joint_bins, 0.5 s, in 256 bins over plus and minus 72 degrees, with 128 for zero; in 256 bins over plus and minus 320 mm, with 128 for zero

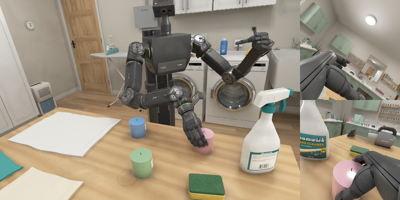R joints 41 23 -37 89 9 -66 80, 676 -146 47, 39 37 -84, 82 -56 14, 65, tips 12 -2 105, 17 75 105, 3 75 105, -11 72 102, -23 73 92. L joints 45 22 -7 98 91 -52 40, 578 104 368, -6 -100 0, -94 6 -33, 81, tips 13 10 103, 18 -89 104, 3 -89 105, -11 -90 102, -24 -88 86. Torso joints 683. Camera 1148 -503 467, -87 29 -40, 34 94 -8

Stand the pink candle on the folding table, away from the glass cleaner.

128 128 128 128 128 128 128 219 127 108 131 128 139 129 128 135 129 128 132 128 128 129 128 128 128 128 128 128 128 128 255 128 128 128 128 128 128 128 128 128 128 128 128 128 128 128 128
